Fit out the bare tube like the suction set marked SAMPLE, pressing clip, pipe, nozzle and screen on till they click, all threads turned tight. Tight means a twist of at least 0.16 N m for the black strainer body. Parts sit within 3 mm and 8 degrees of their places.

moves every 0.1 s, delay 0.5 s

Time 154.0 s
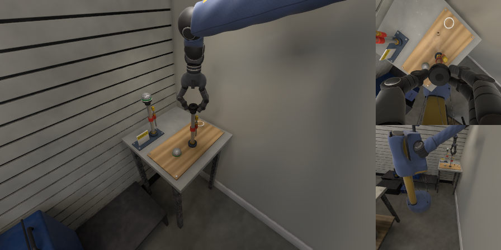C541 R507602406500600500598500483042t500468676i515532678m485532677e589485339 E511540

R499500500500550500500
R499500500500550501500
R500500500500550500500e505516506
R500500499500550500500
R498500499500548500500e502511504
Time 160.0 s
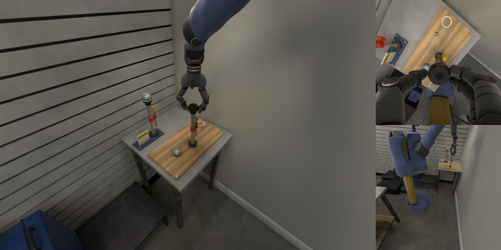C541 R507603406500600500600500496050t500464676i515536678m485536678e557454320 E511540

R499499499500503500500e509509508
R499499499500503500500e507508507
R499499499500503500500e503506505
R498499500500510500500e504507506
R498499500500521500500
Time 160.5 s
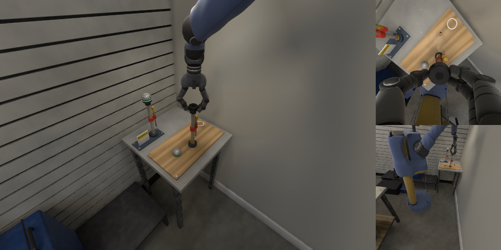C541 R507603406500600500600500500042t500467675i515533678m485531677e561457322 E511540

R499499500500534500500
R499500500500545500500
R499499500500551500500
R499499500500552500500e516518513
R499500499500552500500
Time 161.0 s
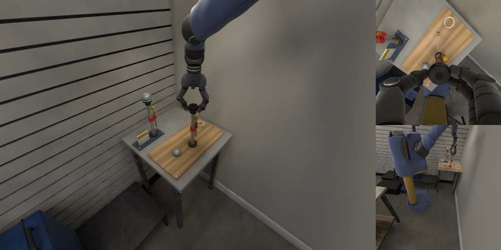C541 R507603406500600500599500488042t500467675i515533678m485531677e565459324 E511540

R498500499500551500500
R499499500499552500500e515521513
R500499500499552500500
R500500500500552500500
R500500499500552500500e512520511
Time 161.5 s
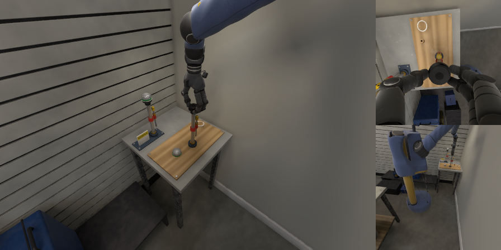C541 R507603406500600500557500418042t500467675i515533678m485531677e574466329 E511540

R500500498500552500500
R499500498499552500500
R499500499499552500500e510521510
R499500499500552500500
R499499498500552500500e509519508
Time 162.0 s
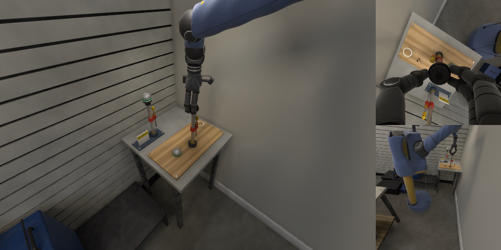C541 R507603406500600500466500406042t500468675i515533678m485531677e584476335 E511540

R499500498500552500500
R499500498500551501500e507519509
R498500498500550501500
R498500498500549501500e506517507
R498500498500550500500
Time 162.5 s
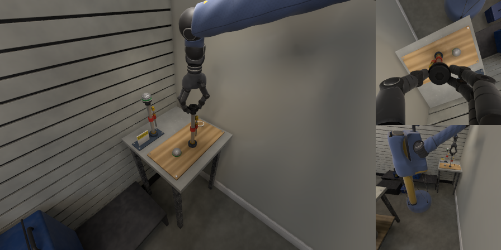C541 R508603406500600500401500483042t500467675i515533678m485531677e591487340 E511540

R498500498500550500500
R498500498500549501500e504517507
R498500499500546501500e503509503
R498500499500537501500e497495499
R498499499500526500500e494487496
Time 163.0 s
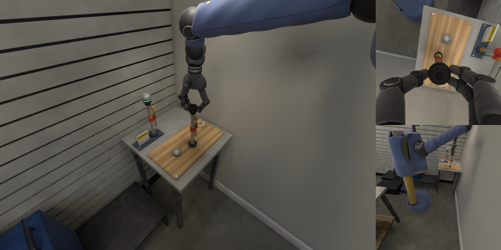C541 R508603405500600500427500568042t500468675i515534678m485531677e594495343 E511540

hold
R498499499501503500500
hold
hold
R499499499500499500500t500510498i500490498m500492499e497496499
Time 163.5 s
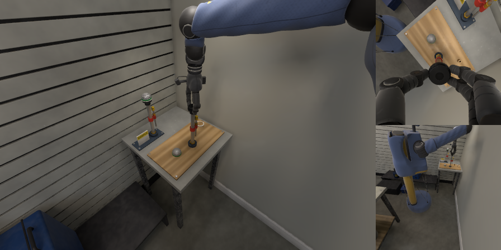C541 R507603405500600500488500599042t500468675i515534678m485531677e595498344 E511540

R498499499500498500500t500502500i500498500m500499500e495492497
R498500499500497500500t500499500i500501500m500501500e495491497
R498500499501495500500t500498500i500502500m500503500e496492497
R500500499501486500500t500497500i500503500m500504500
R500499499500474500500t500496500i500504500m500504500e496492497
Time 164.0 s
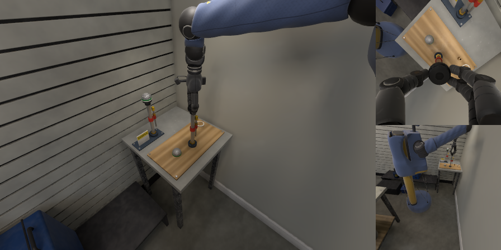C541 R507603405500600500494500600042t500468675i515534678m485531677e594495343 E511540

R500498500500462500500i500503500
R499498500500454500500e491486495
R499499499500453500500t500498500m500502500e493491497
R499498500501456500500
R499499500501456500500t500498501m500502501
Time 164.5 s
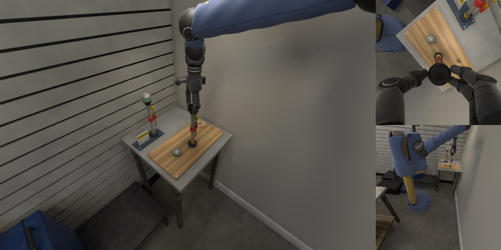C541 R508603405500600500472500596050t500464676i515537678m485536677e592489340 E511540

R499498500501452499500
R498499500500448499500e486486494
R498499500500447500500
R498499500500447500500e485483492
R499499500501448500500
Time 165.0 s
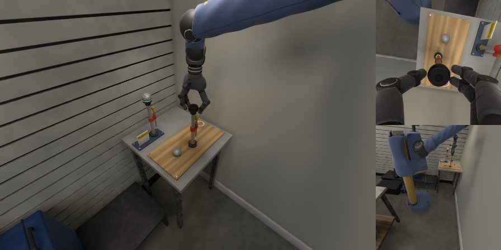C541 R508604406500600500415500552055t500461676i515539678m485538677e589484338 E511540

R498498500501448500500
R499498499500447499500e481484491
R498498499500447499500
R497498499501448500500e480484491
R498499499501447500500
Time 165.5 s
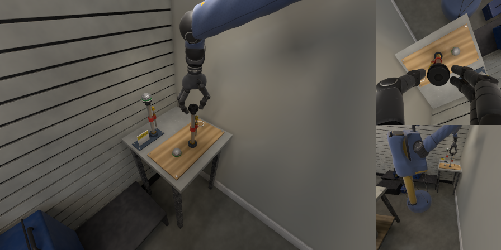C541 R507604406500600500408500461057t500459677i515539678m485539678e583475334 E511540

R499498499500447500500
R498499499500447500500e478488491
R498499499500448500500
R498499498501448500500
R498498498501447500500e477489490
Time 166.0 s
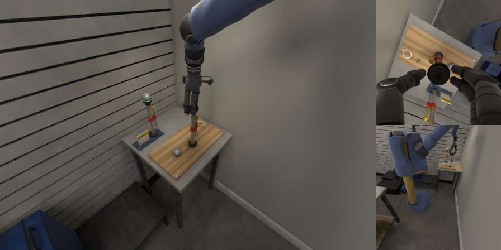C541 R507603406500600500480500402057t500459677i515539678m485539678e573466329 E511540

R498498498500448500500t500502500i500499500m500498500
R499498498500449500500t500506499i500496499m500495499
R499499499500453500500t500502500i500499500m500499500
R500499499500463500500t500507499i500495499m500495499e499501502
R499499499500475500500t500504500i500496500m500496500e513506507
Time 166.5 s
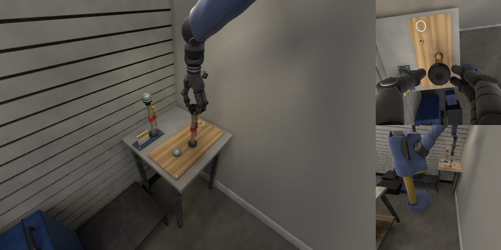C541 R507604406500600500569500428057t500459677i515539678m485539678e562458323 E511540

Rt500504500m500495500e516508508
R499499499500499500500t500499501i500501501m500496501e511508507
R498499499500503500500t500505499i500497500m500497500e511507507
R498499499500503500500t500513496i500491498m500492498e510507508
R498500499500503500500t500521494i500486497m500487496e509508508
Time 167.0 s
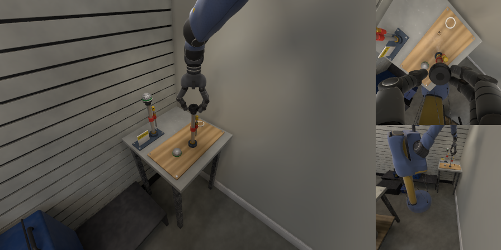C541 R507603406500600500600500504046t500466676i515535677m485534678e555454319 E511540

R499499499500503500500t500519494m500487496e508507507
R499499499500503500500t500519494i500485496m500485496e505506505
R499499499500507500500i500484496e505506505
R498499499500518500500
R499499500500530500500
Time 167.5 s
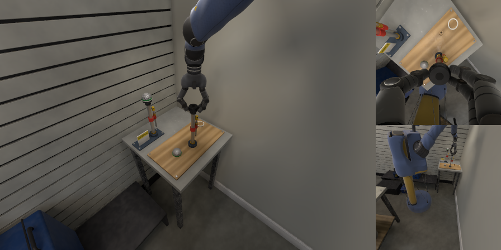C541 R507603406500600500600500503043t500468676i515534678m485532678e559456321 E511540

R499499500500542500500
R499499500500549500500
R499499500500552500500e517517513
R499499500500552500500
R499499500500552500500
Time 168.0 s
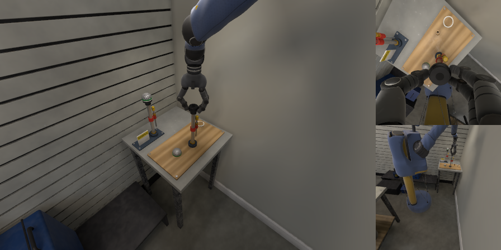C541 R507603406500600500597500477042t500469676i515534678m485532678e565459324 E511540

R499499500500552500500
R500499500499552500500e514520513
R499499499499552500500
R499499499500553500500
R499499499500553500500e512520511
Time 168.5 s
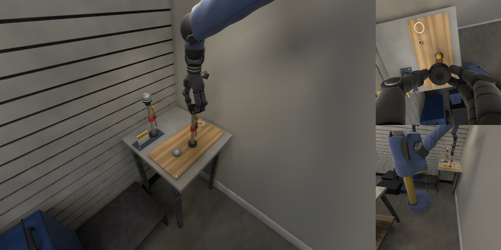C541 R507603406500600500548500412042t500469676i515534678m485532678e574465328 E511540

R500499499500552500500
R499499498499552500500
R499499498499552500500e510521510
R499499499500552500500
R499499498500552500500e509519509
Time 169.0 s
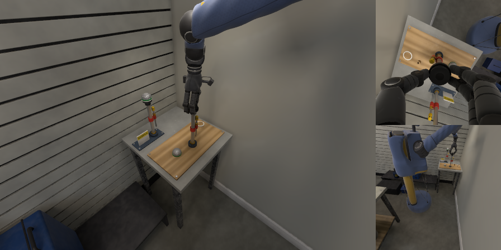C541 R507603406500600500447500415042t500469676i515534678m485532678e584477335 E511540

R499499498500552501500
R499499498499552501500e508519508
R499499499499551500500
R498499498500550500500
R498499498500549500500e507517507
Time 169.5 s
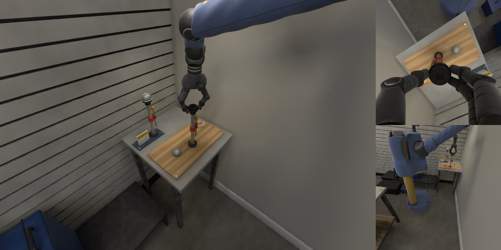C541 R508603406500600501400500494042t500469676i515534678m485532678e590487339 E511540

R498499498500549501500
R498499498500548501500e504513505
R498499499500541500500e499500500
R498499499500530500500e493487496
R498499499501516500500
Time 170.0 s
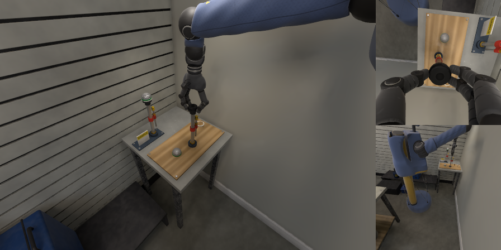C541 R508603405500600500429500570042t500469676i515534678m485532678e593494342 E511540

hold
hold
R499499499500500500500
R499499499
Rt500514496i500488498m500488497
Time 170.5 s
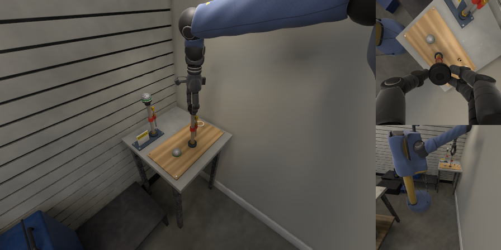C541 R507604405500600500493500600042t500469676i515534678m485532678e594494343 E511540

R499499499500499500500t500505499i500496499m500496499e497495498
R498499499500498500500t500499500i500501500m500501500e495491497
R498499499501497500500t500498500i500502500m500502500e495491497
R499499499501495500500t500497500i500503500m500503500e495492497
R499499499500485500500t500496500i500504500m500504500
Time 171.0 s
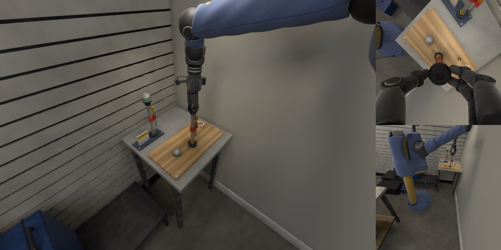C541 R507604405500600500493500600042t500469676i515534678m485532678e594494342 E511540

R499499500500473500500t500493500i500505500m500506500
R499499500500461500500i500502500m500504500
R499498500501454500500m500502500
R499498500501450500500
R499499500500449499500
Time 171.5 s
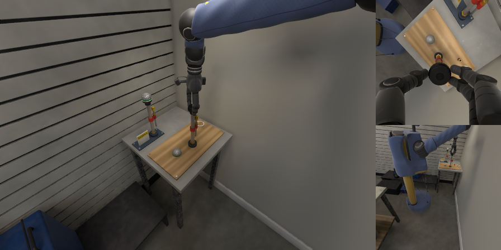C541 R508603405500600500486500599048t500465676i515537678m485535678e592490341 E511540

R499499500500449499500e487485494
R499498500500449500500
R499498500500448500500e487483492
R498499500501447500500
R498499500501447500500t500500501e484483492
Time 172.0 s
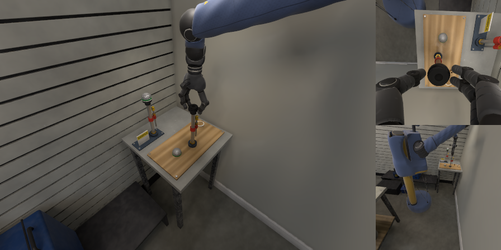C541 R508604406500600500421500561058t500459676i515540678m485539678e590484338 E511540

R498499499500447500500
R498498499500447499500
R498499500501447500500e481485491
R498498500501447500500
R498498499501447500500
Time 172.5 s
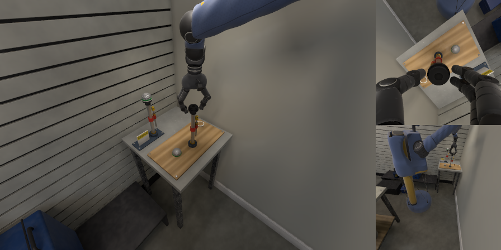C541 R508604406500600500404500471058t500459676i515540678m485539678e583475334 E511540

R498498498500447500500e479486492
R498499499500446500500
R498499499501446500500
R498499498501447500500e477489490
R499498498501447500500
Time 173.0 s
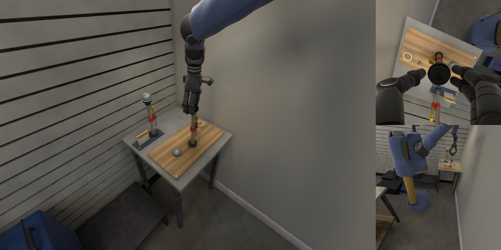C541 R507603406500600500471500404058t500459677i515540678m485539678e573465328 E511540

R498498498500447500500t500502500i500499500m500498500
R498498498500448500500t500504499i500498500
R499499498500450500500t500501500i500499500m500499500e482495495
R499499498501456500500t500503500i500498500m500498500e495500500
R500499499501465500500t500508498i500494499m500494499e508505505
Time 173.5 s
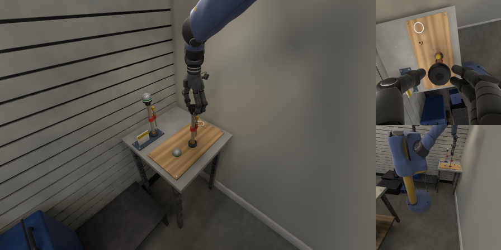C541 R507604406500600500570500429058t500459677i515540678m485539678e559456321 E511540

R500499499500478500500t500505500i500495500m500495500e514508508
Rt500504500i500496500m500495500e513508509
R498499499500500500500t500501500i500499500m500499500e511507508
R498499499500503500500t500509498i500494499m500494499e510508508
R498499498500503500500t500516495i500488497m500489497e509508508
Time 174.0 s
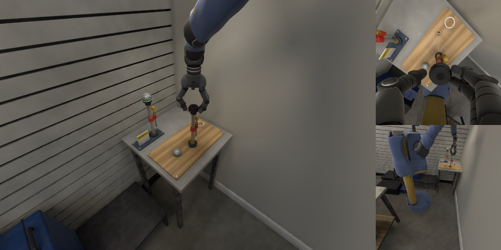C541 R507604406500600500600500500053t500462677i515538678m485537678e552453318 E511540

R499499499500503499500t500518494i500486496m500486496e509508507
R499499499500503499500t500519494i500484496m500485496e507507507
R499499499500503500500e504506505
R499498500500509500500t500518495
R499498500500521500500
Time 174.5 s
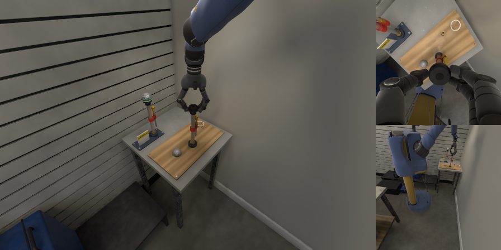C541 R507604406499600500599501511044t500468676i515535678m485533678e559456321 E511540

R498499500500535500500
R499499500500546500500
R499499500500553500500
R499499500500554500500e517518514
R499499500500554500500
